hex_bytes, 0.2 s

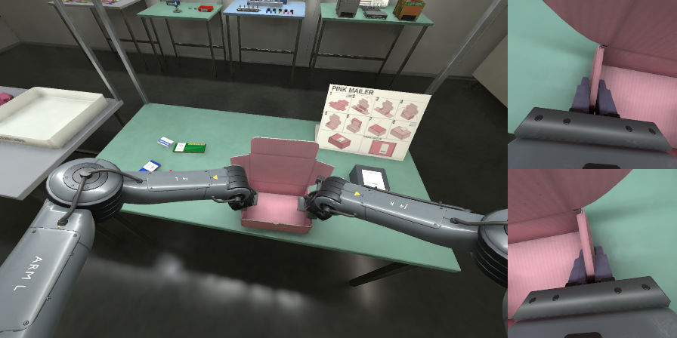R 209 682 352, 8 89 46, 99 -3 -12, 15. L -29 672 383, 4 87 49, 99 2 -12, 16. Base. Head 8 52. Camera 713, 0 79 62, 100 0 0

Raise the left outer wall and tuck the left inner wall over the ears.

800800800800800800DA27BA7F5850800800800D95800800800800800
